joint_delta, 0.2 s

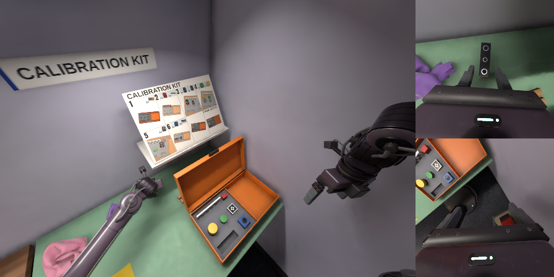R joints 23 125 -23 131 -71 26 122, 303 -413 323, 0 0 -100, 0 -100 0, 110. L joints 13 26 -29 93 -9 -68 59, 584 212 75, 54 16 -83, 29 -96 0, 48. Torso joints 798. Base. Head -9 39. Camera 139 -14 740, 77 -12 -63, -15 -99 0

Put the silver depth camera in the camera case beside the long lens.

R502501499501500500500500 L515495490463507522497500 B500500500
